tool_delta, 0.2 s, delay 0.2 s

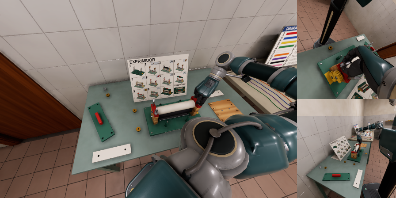R 290 445 331, 0 100 0, -73 0 -68, 10, tips 15 31 124, 24 57 126, 7 55 125, -10 43 56, -22 42 51. Base. Head -43 52. Camera 608, 0 78 62, 100 0 0

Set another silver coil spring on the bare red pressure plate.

R499501505500500500490t501512497i499494498m499494497r500500500l500500500 B500500500
